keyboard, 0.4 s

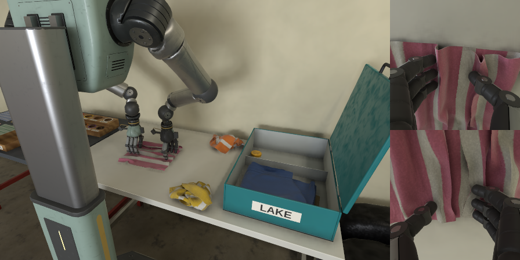R -145 628 1111, 1 100 3, 30 -4 95, 52, tips 0 -37 145, 23 33 147, 0 33 147, -23 35 147. L -329 629 1174, 1 100 1, 30 -1 95, 47, tips 0 30 145, 23 -36 146, 0 -35 146, -23 -34 146. Base. Camera 648, 0 41 91, 100 1 0

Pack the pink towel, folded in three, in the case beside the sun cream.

R> a1 r18 s1 x14 thumb 0 11 -2 index 0 -6 -1 middle 0 -6 -1 ring 0 -6 -1 L> a1 r18 s2 k1 j1 x12 thumb 0 -10 -2 index 0 6 -1 middle 0 5 0 ring 0 6 0
